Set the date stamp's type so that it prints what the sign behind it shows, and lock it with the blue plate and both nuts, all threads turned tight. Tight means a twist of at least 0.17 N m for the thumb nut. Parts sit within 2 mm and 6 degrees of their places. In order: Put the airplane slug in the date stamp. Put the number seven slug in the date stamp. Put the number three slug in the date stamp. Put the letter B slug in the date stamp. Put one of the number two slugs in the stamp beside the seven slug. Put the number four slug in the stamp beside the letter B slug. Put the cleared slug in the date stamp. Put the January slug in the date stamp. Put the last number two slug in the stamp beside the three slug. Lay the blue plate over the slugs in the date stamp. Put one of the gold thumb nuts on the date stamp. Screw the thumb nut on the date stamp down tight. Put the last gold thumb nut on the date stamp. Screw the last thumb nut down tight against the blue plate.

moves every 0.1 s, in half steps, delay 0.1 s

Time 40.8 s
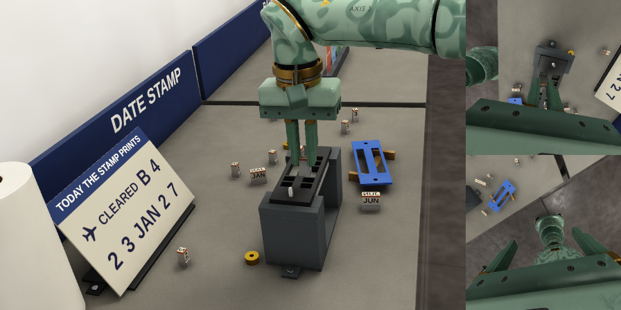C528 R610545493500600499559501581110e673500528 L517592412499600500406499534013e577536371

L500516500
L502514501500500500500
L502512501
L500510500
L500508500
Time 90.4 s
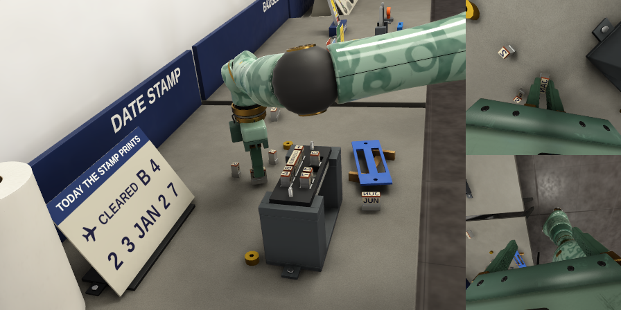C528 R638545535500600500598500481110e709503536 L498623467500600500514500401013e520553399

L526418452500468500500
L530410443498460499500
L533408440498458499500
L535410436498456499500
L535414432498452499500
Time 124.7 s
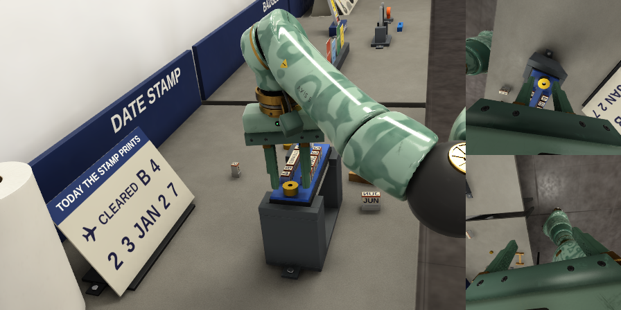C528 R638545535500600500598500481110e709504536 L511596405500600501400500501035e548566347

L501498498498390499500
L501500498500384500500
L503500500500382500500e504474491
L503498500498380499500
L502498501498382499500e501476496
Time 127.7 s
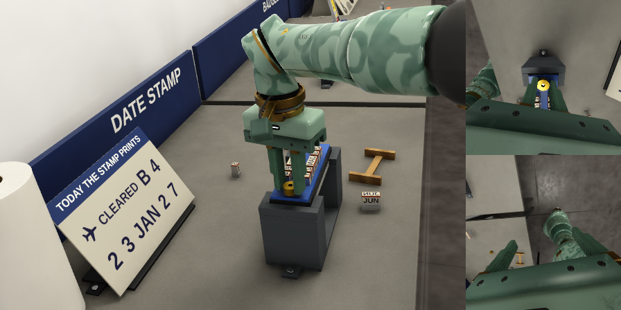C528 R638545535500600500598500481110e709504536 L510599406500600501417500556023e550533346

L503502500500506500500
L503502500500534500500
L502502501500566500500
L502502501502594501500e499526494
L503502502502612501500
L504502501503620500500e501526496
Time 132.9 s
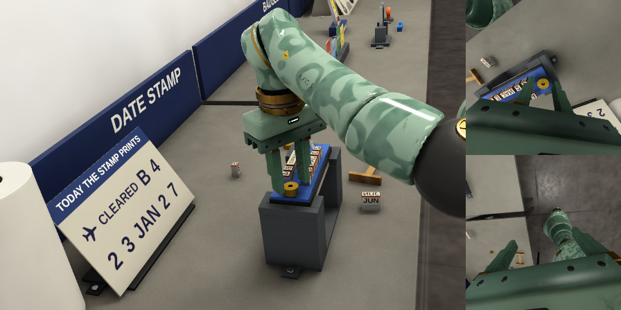C528 R638545535500600500598500481110e709504536 L511596405500600501434501425035e549558345

L503500500498382499500
L502498501498382499500e501478496
L502500501498382499500
L502500501498382499500
L502498501498380499500e502476497
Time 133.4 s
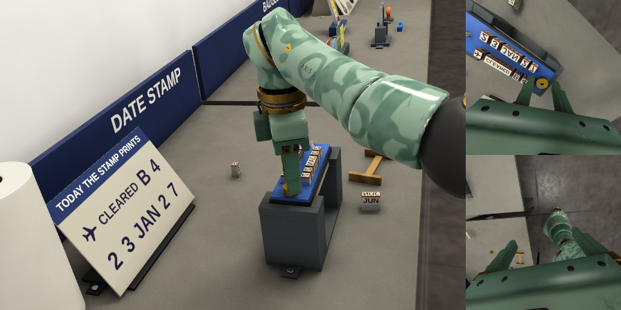C528 R638545535500600500598500481110e709503536 L511597405501600501527501404035e549551344

L502498501500382500500
L500500503500382500500e501482498
L500498503498380499500
L499498502498382499500e498476503
L500500500498382499500
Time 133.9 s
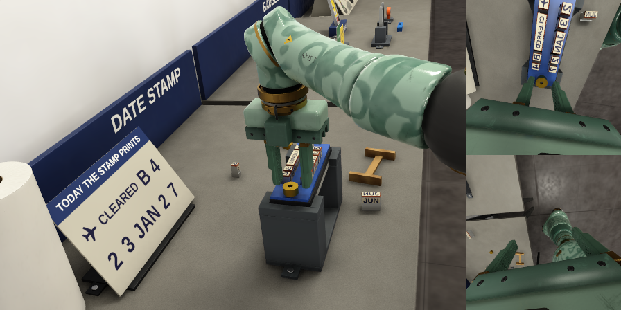C528 R638545535500600500598500481110e709503536 L512596406500600501598500482035e550545344

L499500502498382499500e502480501
L499498502500382500500
L498498499500382500500e502480501
L500498497498382499500
L498500499498382499500e500478503
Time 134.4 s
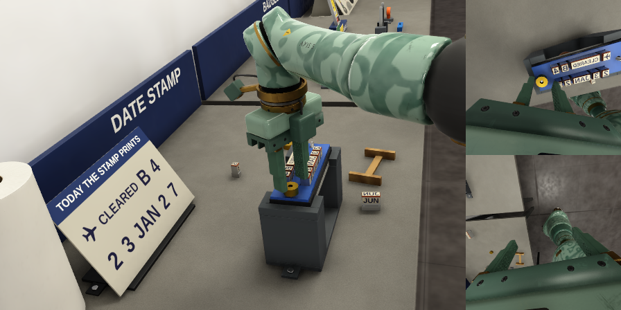C528 R638545535500600500598500481110e709504536 L511596406500600501560499580035e550538345

L498500499500382500500
L498500499500382500500e504478501
L500498497500382500500
L500500497500384500500e503478502
L500504497500398500500
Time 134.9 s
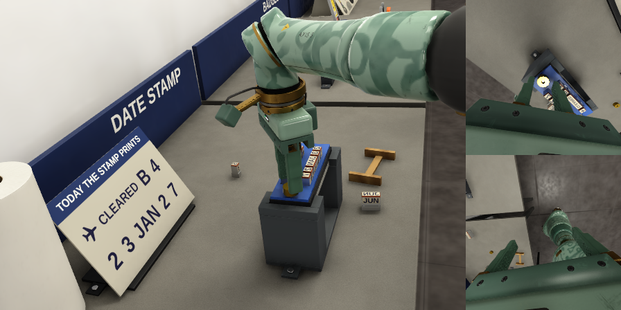C528 R638545535500600500598500481110e709504536 L511596406500600501455499589035e551532345

L500508500500418500500
L501512498500454500500
L501512498500484500478
hold
hold
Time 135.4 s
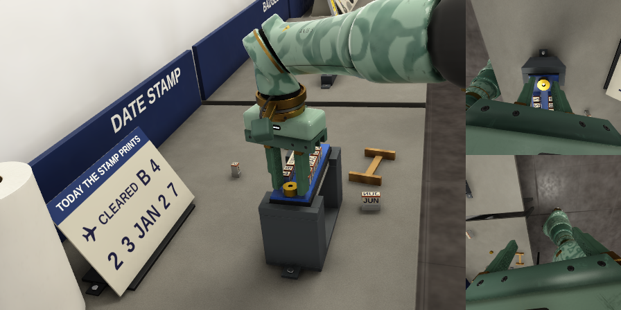C528 R638545535500600500598500481110e709504536 L510599406500600501417499556023e551529346

hold
L503502500500508500500
L503502500500534500500e498518496
L502502501500566500500
L503504502500594500500
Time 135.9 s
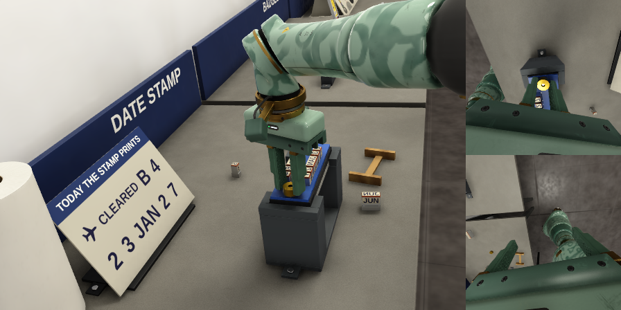C528 R638545535500600500598500481110e709503536 L510599406500600501434499575023e550532346

L503504502500612500500e498524496
L503504502501620498500
L505504503503622500500e499528494
L506504502503620500500
L506504502503622500500e499530494
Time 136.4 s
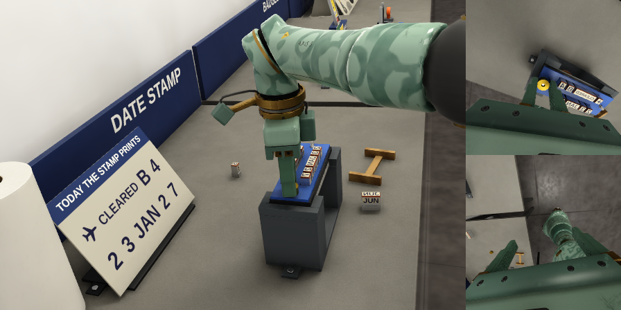C528 R638545535500600500598500481110e709504536 L510599406500600501534499594023e550538345

L506504502503622500500
L509504501503622500500
L509504501501620498500e501526496
L508504499501612498500e502524497
L507504500501572498500
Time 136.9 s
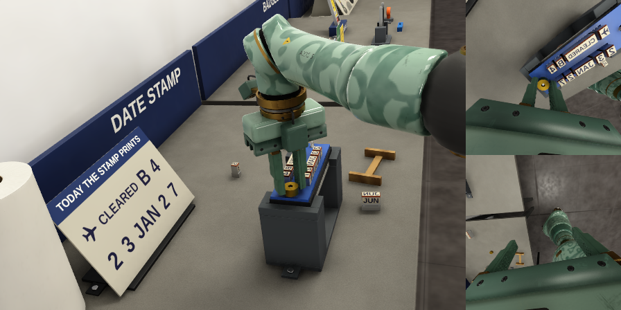C528 R638545535500600500598500481110e709503536 L510599406500600501599500514023e550544344

L507504500501528498500
hold
hold
L508504499501552498500e501514498
L508504499501602498500
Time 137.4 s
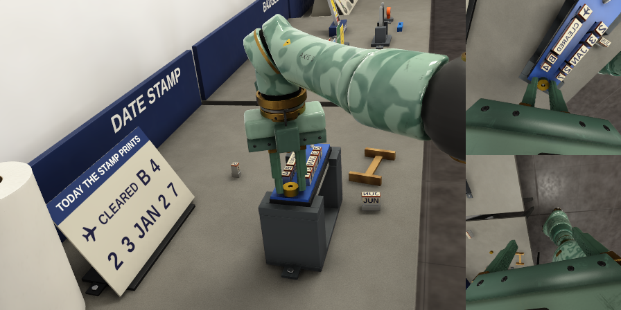C528 R638545535500600500598500481110e709504536 L511599406500600501597500478023e550545344

L508504499500620500500e501522498
L508504496500620500500
L508504496500622500500e500528500
L508504496500622500500e500530500
L505504496503622500500e500526500
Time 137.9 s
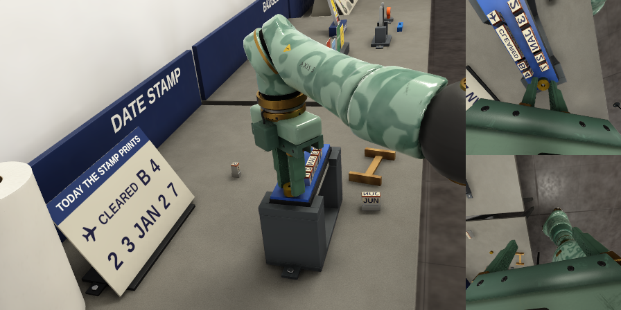C528 R638545535500600500598500481110e709503536 L511599406500600501524501403023e549551344

L505504496501622498500
L505504496503622500500e504526501
L503504495503620500500
L502504497503622500500
L502504497503622500500e502530504
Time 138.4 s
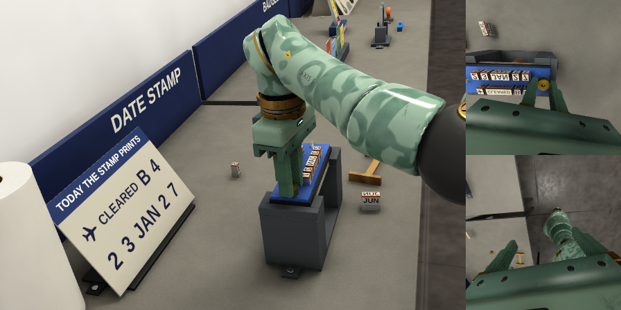C528 R638545535500600500598500481110e709504536 L511599406500600500431500428023e549556345

L501504498503622500500
L503504500501618498500e498528506
L503504500501604498500
L503504500501584498500
L503504500501550498500
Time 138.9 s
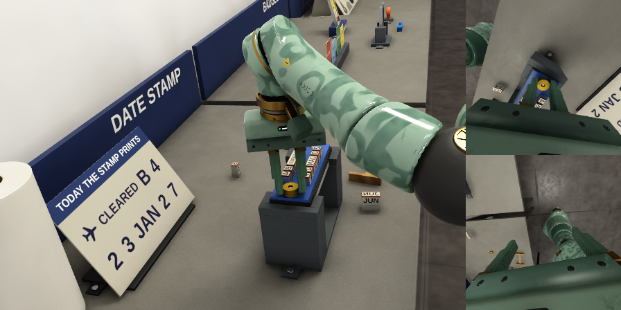C528 R638545535500600500598500481110e709504536 L510599405500600501401500517023e549563346

hold
hold
hold
L503504500501502498513
hold
hold
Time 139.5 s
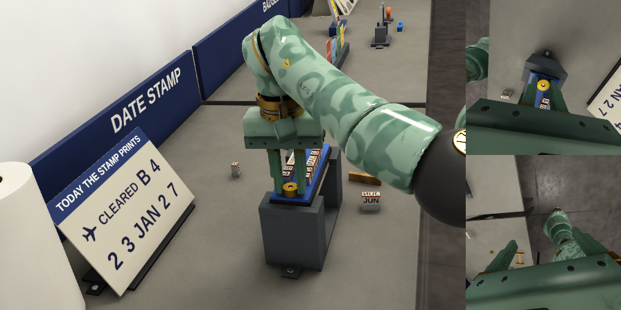C528 R638545535500600500598500481110e709504536 L511599405500600501403500525036e549563346

hold
L502494501
L502486501
L500484500500484500500e496492502
L500488497500452500500e500492500
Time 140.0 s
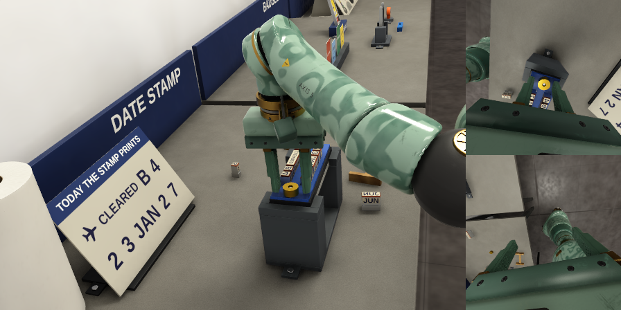C528 R638545535500600500598500481110e709504536 L511598406500600501403500524036e548562346

L501494498498422499500e501484496
L503498500498402499500
L503498500498390499500e503476492
L503498500500384500500
L503500500500384500500e502476494
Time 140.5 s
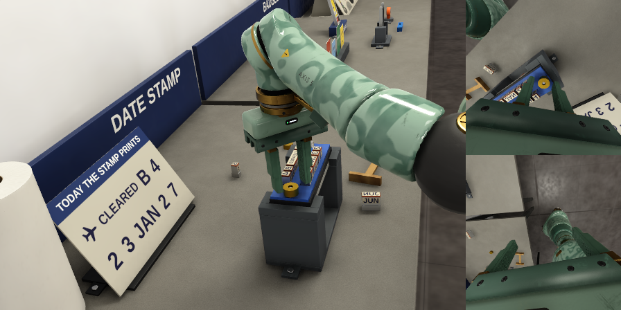C528 R638545535500600500598500481110e709503536 L511597405501600501417501444036e549556345

L503498500498386499500
L502498501498386499500e502478497
L502500501498386499500
L502500501498386499500e502480497
L502498501498386499500
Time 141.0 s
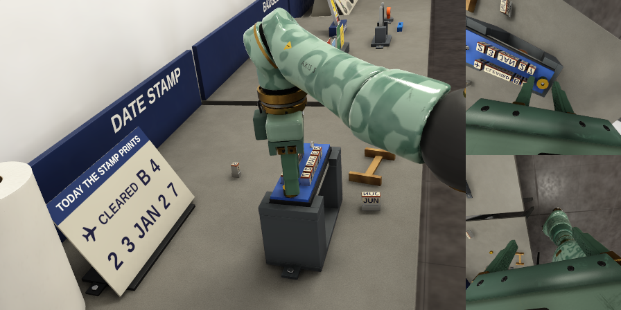C528 R638545535500600500598500481110e709504536 L512597406501600501521501402036e550550344

L502498501498386499500e501480498
L500500500498386499500
L499500502500386500500e501484498
L499500502498386499500
L500498500498384499500e498482503
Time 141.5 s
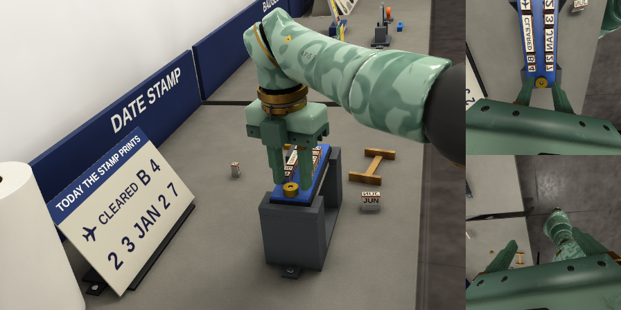C528 R638545535500600500598500481110e709503536 L511596406500600502593500462036e550544344

L500500500498384499500
L499498502500386500500
L497498500498386499500e500478503
L498500499498386499500
L498500499498386499500e500482503
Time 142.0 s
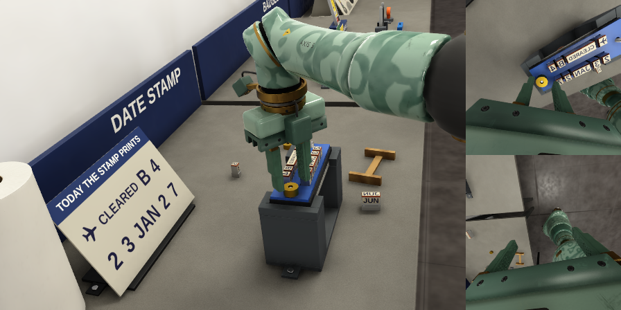C528 R638545535500600500598500481110e709504536 L511597406501600501577499564036e550538345

L498498499500384500500
L498498499500384500500
L501500498498386499500e502476504
L501500498498386499500
L500502497500394500500
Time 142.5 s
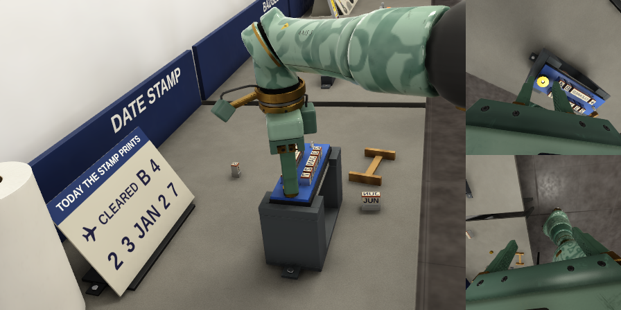C528 R638545535500600500598500481110e709504536 L511597406501600501469499595036e550531346

L500506497500410500500e503482502
L501510498500438500500
L500514500500472500500
L500510500500494500477
L500504500
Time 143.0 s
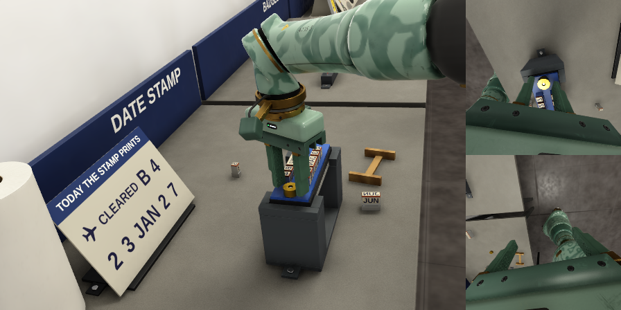C528 R638545535500600500598500481110e709503536 L511599406501600501429500570035e550529347

hold
hold
L501500498500516500500
L502500501502546501500
L502500501502576501500e499522494
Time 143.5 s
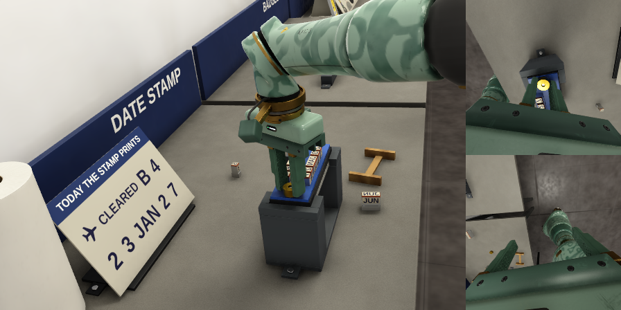C528 R638545535500600500598500481110e709503536 L510599406501600501436500577023e550529347

L502502501502596501500
L503502502502606501500
L503502502502610501500e499526494
L505502503503612500500
L505502503503612500500
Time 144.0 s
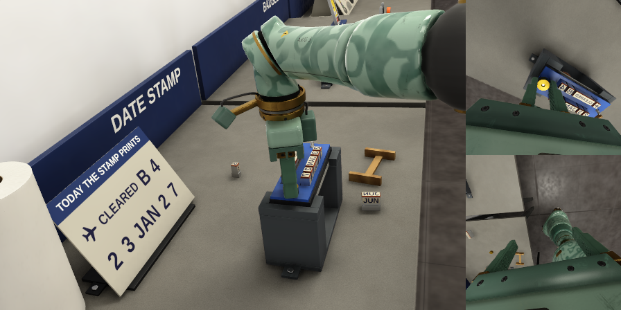C528 R638545535500600500598500481110e709503536 L510599406500600500524500597023e549536345

L505502503503612500500e502524494
L508502503503612500500
L508502503504612498500e502526494
L508502503504610498500e502524494
L509502501504586498500e502518497
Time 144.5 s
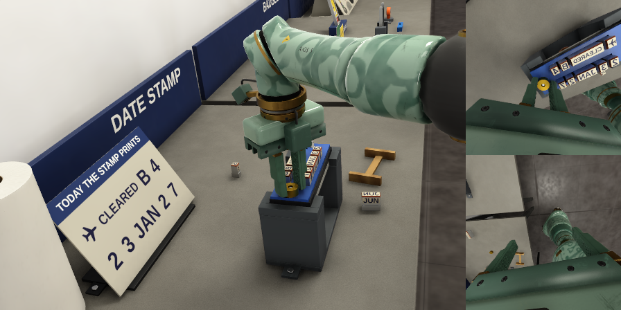C528 R638545535500600500598500481110e709503536 L510599406499600500596501528023e549542344

L509502501502544497500
hold
hold
hold
L509502501502546497500
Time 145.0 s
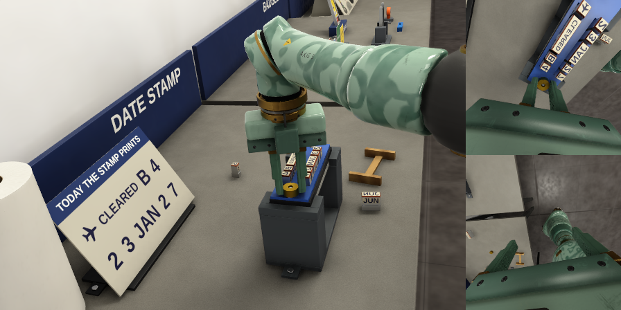C528 R638545535500600500598500481110e709504536 L511599406499600500600501499023e550543344

L509502501502592497500
L510502500501608498500e502520497
L510502500501612498500e502526497
L508502499501612498500e502524497
L510502497501612498500
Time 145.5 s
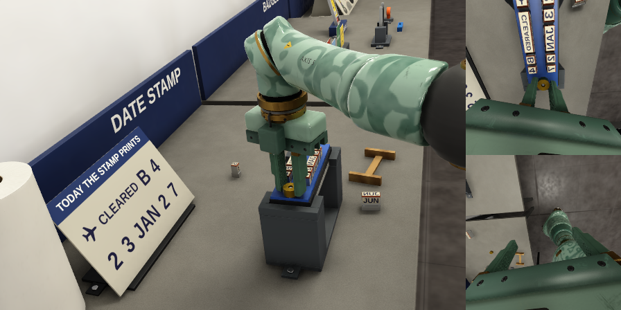C528 R638545535500600500598500481110e709504536 L511599406499600501557501418023e550547344

L510502497501612498500e500524500
L508502496501612498500e500528500
L507502497501612498500e500524500
L507502497501610498500
L505502496501612498500
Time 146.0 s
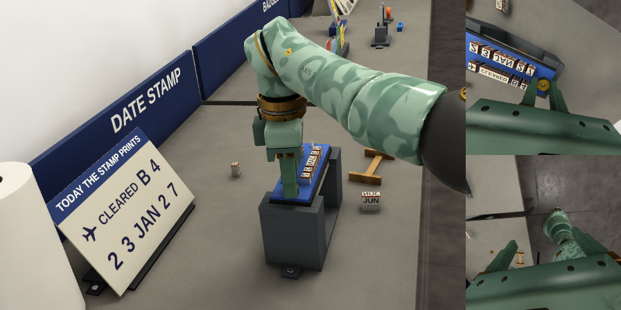C528 R638545535500600500598500481110e709503536 L511599406500600501457501410023e549553344

L505502496501610498500e502520501
L505502496501598498500
L505502496501584498500e502520501
L504502498501570498500
L503502500501556498500
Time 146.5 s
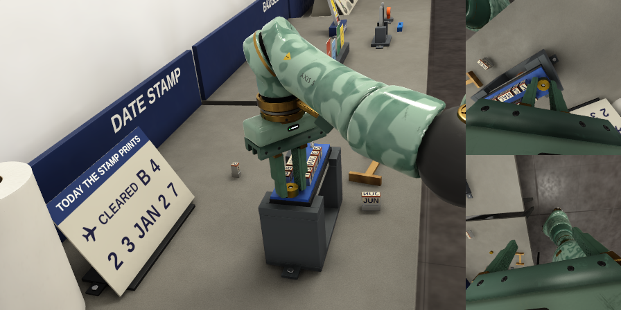C528 R638545535500600500598500481110e709504536 L511599405500600501406500466023e549557345

L503502500501532498500
L503502500501514498500
L504502501
hold
L504502501500504500510
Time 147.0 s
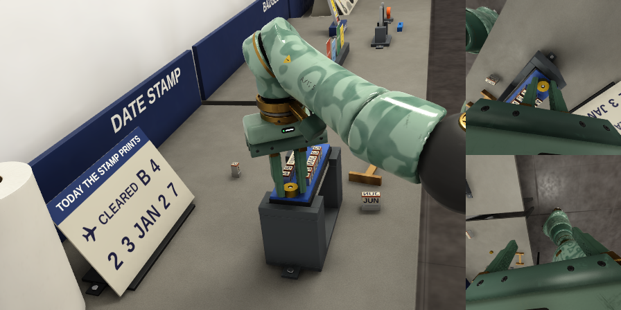C528 R638545535500600500598500481110e709504536 L510599405500600501401500484022e549558345

L503502502500504500503
hold
L502490501
L503478500
L502462501e492490504
